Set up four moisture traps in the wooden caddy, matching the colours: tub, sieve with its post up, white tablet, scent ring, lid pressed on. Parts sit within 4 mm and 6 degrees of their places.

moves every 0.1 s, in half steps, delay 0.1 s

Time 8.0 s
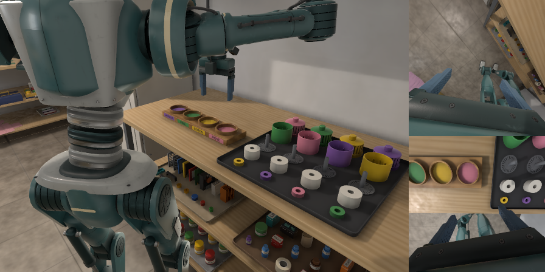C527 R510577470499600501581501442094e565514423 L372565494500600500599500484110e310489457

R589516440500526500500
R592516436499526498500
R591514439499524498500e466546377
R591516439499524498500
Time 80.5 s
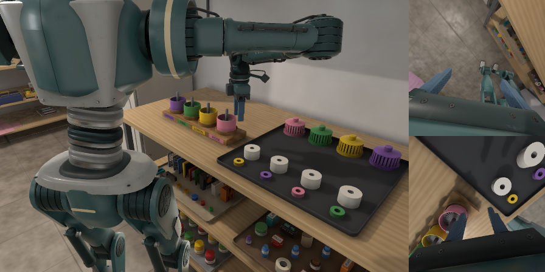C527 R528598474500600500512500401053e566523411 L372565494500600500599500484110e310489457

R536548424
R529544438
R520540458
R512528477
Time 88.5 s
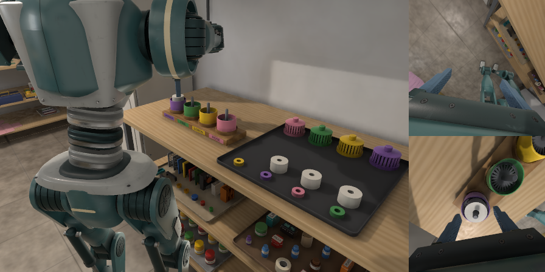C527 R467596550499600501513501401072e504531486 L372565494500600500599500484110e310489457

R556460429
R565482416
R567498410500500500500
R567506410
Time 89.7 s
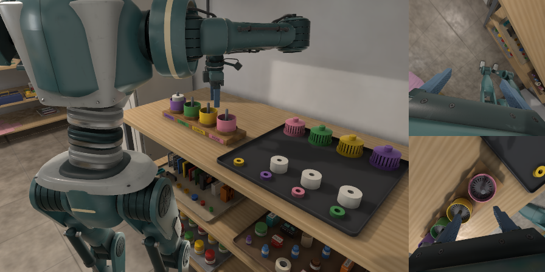C527 R508591496499600502513502401072e558524444 L372565494500600500599500484110e310489457

R568508412
R567508410
R565508411
R567508410
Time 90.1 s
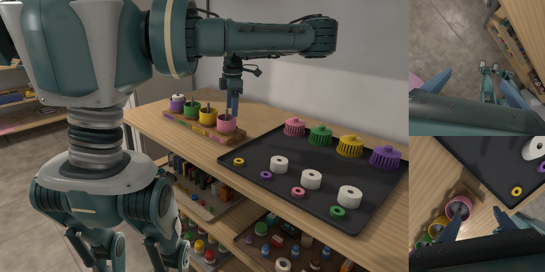C527 R523593478500600502513502401072e565523419 L372565494500600500599500484110e310489457

R567508410
R567506410
R566506413e472488385
R568510412e461494390
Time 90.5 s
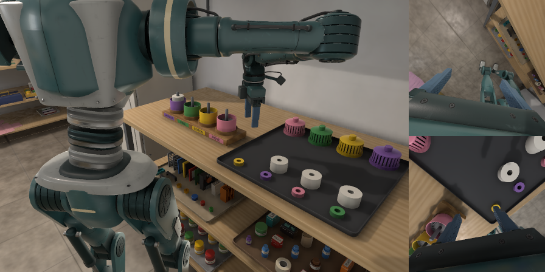C527 R538595458500600502513502401072e564520392 L372565494500600500599500484110e310489457

R566518413
R561532416
R553554428
R542566446
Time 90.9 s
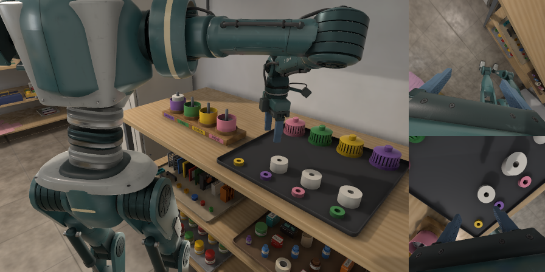C527 R551600441500600502513502401072e555517371 L372565494500600500599500484110e310489457

R524562470
R509546487e508506512
R503524497e506508513
Re502502505
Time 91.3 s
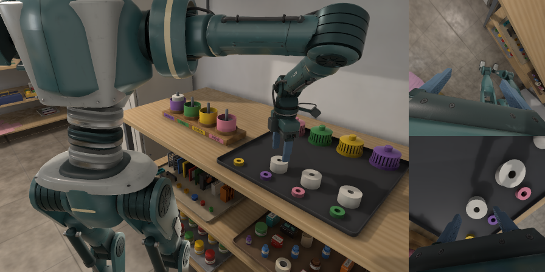C527 R556612435500600502513502401072e554516370 L372565494500600500599500484110e310489457

hold
hold
R499516503
R499530503497502499500
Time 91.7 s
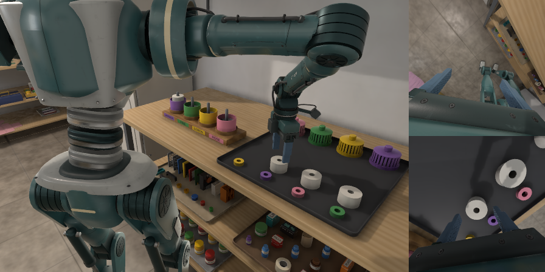C527 R556612435500600502513502401072e555517370 L372565494500600500599500484110e310489457

R499536503
R500532500498500501500
R499520498
hold
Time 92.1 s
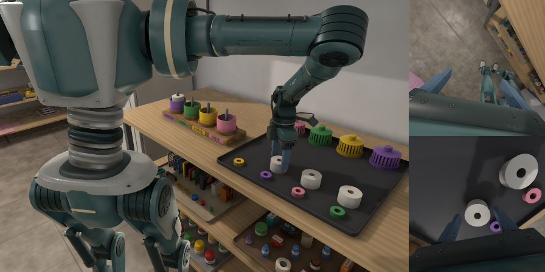C527 R556620435500600500512500401072e558518376 L372565494500600500599500484110e310489457

hold
R500498500500500500477
hold
R500500500
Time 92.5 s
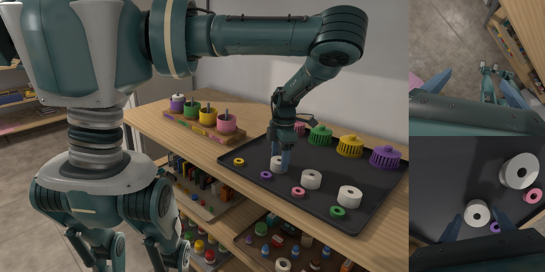C527 R556620435500600500513500401065e558518376 L372565494500600500599500484110e310489457

hold
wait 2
R500498500500500500494
R501480502e492502482
R498456505
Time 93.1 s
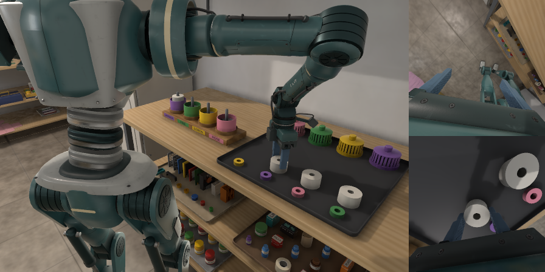C527 R556620435500600500513500401053e558518376 L372565494500600500599500484110e310489457

R485432520
R473418537
R458426558
R447442572
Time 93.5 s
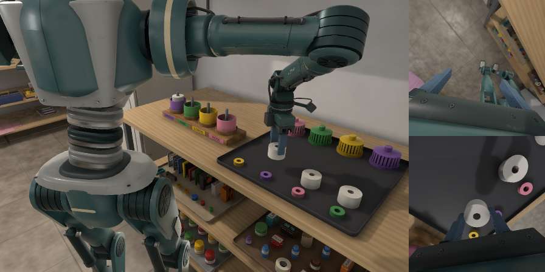C527 R553606439500600500513500401053e556517372 L372565494500600500599500484110e310489457

R440460582
R438468587
R438474587
R437476588
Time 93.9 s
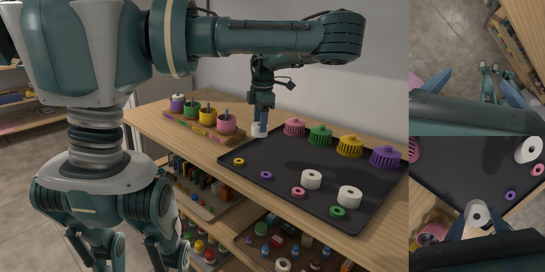C527 R540596456500600500513500401053e562520387 L372565494500600500599500484110e310489457

R437476588503500501500
R437474588
R437474588e499500619
R437476588e489494617
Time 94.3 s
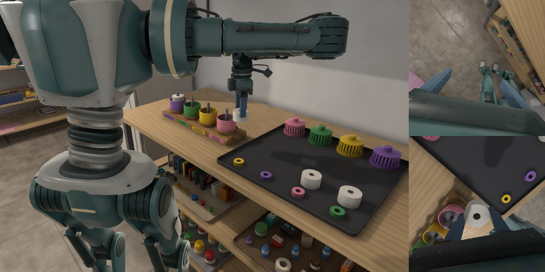C527 R527591475500600500513500401053e566522411 L372565494500600500599500484110e310489457

R438476587e480492612
R436476586
R436474586
R436474586
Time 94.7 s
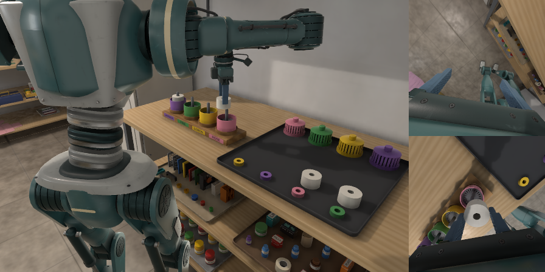C527 R513586493500600500513500401053e562521436 L372565494500600500599500484110e310489457

R438476585
R437476588
R437476588
R437482588
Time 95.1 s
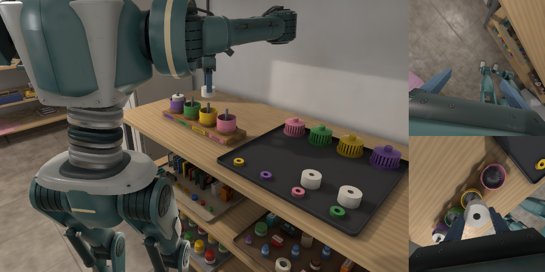C527 R499580512500600500513500401053e551520457 L372565494500600500599500484110e310489457

R438498585
R444518576
R463534550e450510540
R483542525
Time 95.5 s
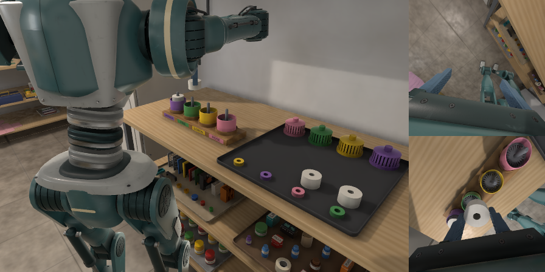C527 R485580530499600500513500401053e535520473 L372565494500600500599500484110e310489457

R497530508
hold
hold
hold
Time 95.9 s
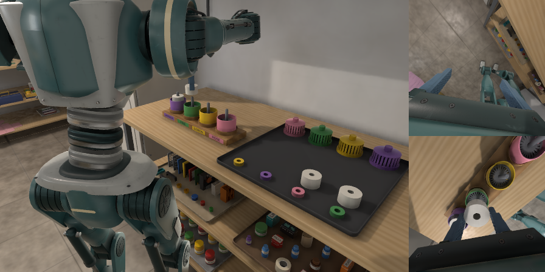C527 R483586533499600501513501401053e531522475 L372565494500600500599500484110e310489457

R500512500
R502526499
R502536499
R502534499
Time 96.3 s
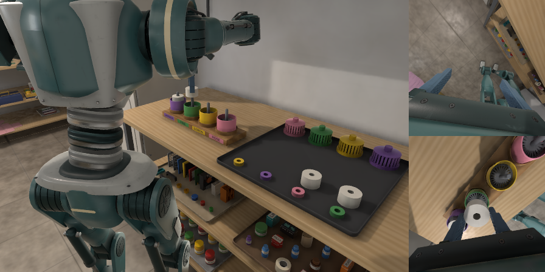C527 R483589533499600500513501401053e531523475 L372565494500600500599500484110e310489457

R500532500
R499534498
R500534500
R500532500
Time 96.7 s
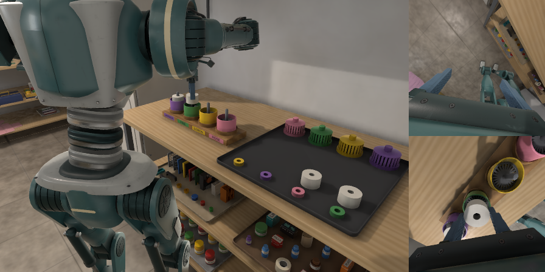C527 R483597533499600501513501401053e531527475 L372565494500600500599500484110e310489457

R500532500
R500528500
R499516498
R500504500
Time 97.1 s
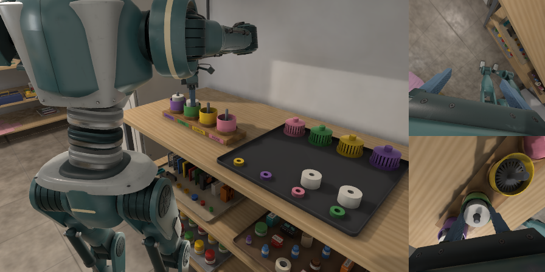C527 R483603533499600501513501401053e530531475 L372565494500600500599500484110e310489457

hold
hold
R500500500
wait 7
R500500500500500500510
R500500500500500500509
hold
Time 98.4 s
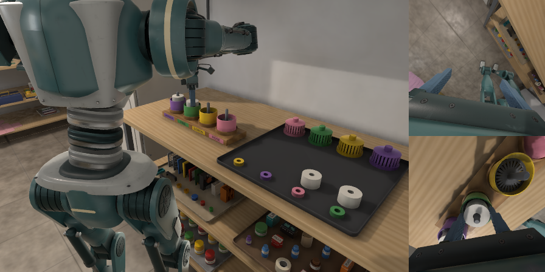C527 R483603533499600500513501401054e530531475 L372565494500600500599500484110e310489457

hold
R500496500500500500510
R500478500
R504456494
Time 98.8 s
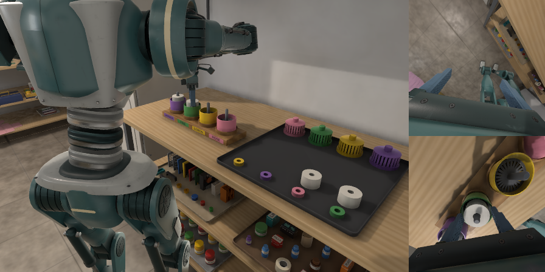C527 R483603533499600500513501401063e530531475 L372565494500600500599500484110e310489457

R517440475
R536436453
R553458432
R564482418
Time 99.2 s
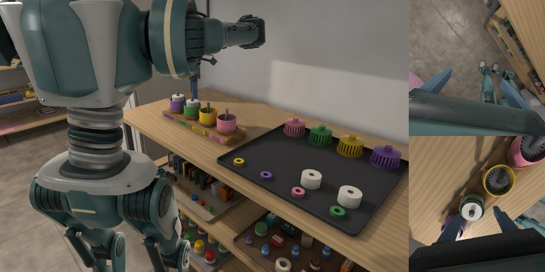C527 R487591527499600501513501401072e537525471 L372565494500600500599500484110e310489457

R568500412499500498500
R568506412
R567510410
R567512410
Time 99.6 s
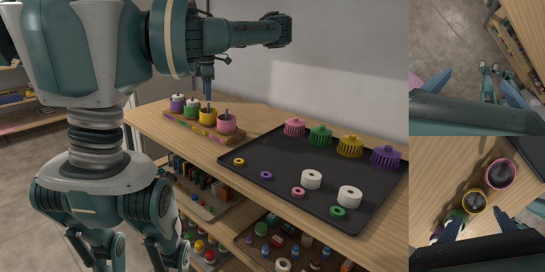C527 R501589510500600501513501401072e552523455 L372565494500600500599500484110e310489457

R568512412
R566510413
R567510410
R565512411
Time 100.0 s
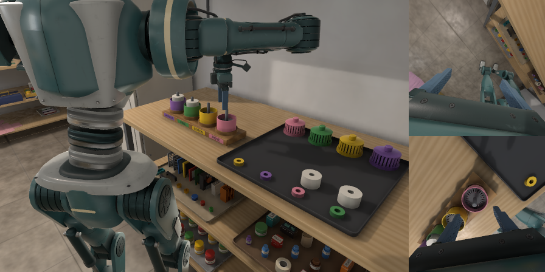C527 R516592491500600501513501401072e563523432 L372565494500600500599500484110e310489457

R567512410
R568510412
R568510412
R566510413
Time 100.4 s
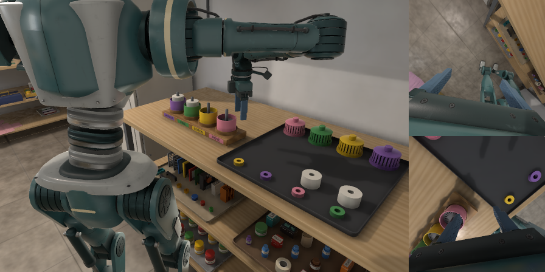C527 R530594472500600501513501401072e566522407 L372565494500600500599500484110e310489457

R567510410e474490384
R568510412e467494392
R567510410e457492401
R565510411e453488411
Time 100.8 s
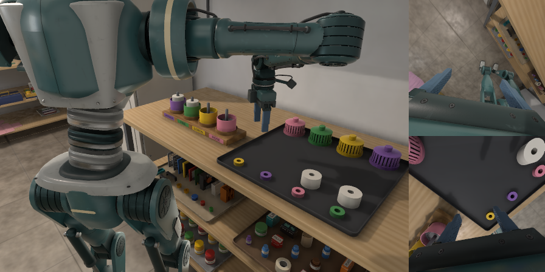C527 R545596453500600501513501401072e560520382 L372565494500600500599500484110e310489457

R567510410e451486421
R567510410e451484430
R566512413498500501500e456486441
R564520414e463490457
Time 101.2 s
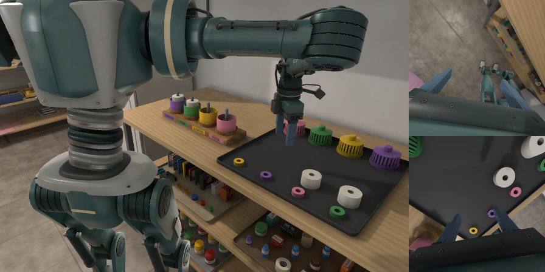C527 R560599434500600501513501401072e550517364 L372565494500600500599500484110e310489457

R559538423e474500472
R550550431
R533552457
R517546479499500498500
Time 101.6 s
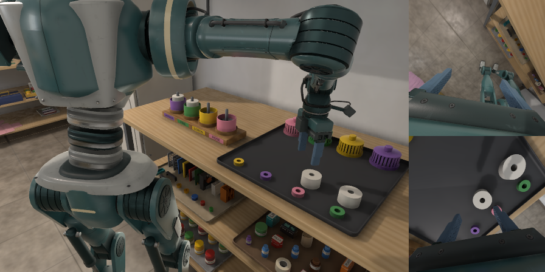C527 R572606418500600501513501401072e544516357 L372565494500600500599500484110e310489457

R506526495
hold
R498500501
hold
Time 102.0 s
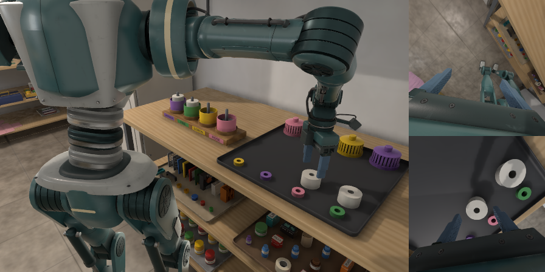C527 R575612415500600500513500401072e545517358 L372565494500600500599500484110e310489457

R500504500
R500516500
R500530500501500502500
R500536500e511516510
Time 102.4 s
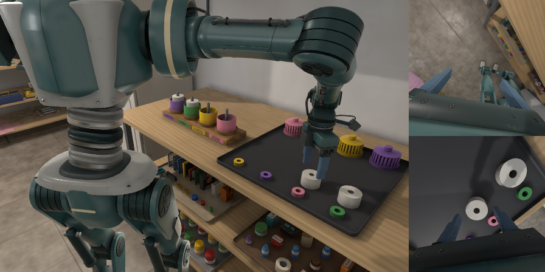C527 R575614415501600500513500401072e546517358 L372565494500600500599500484110e310489457

R500532500
R500518500
R498506501
hold
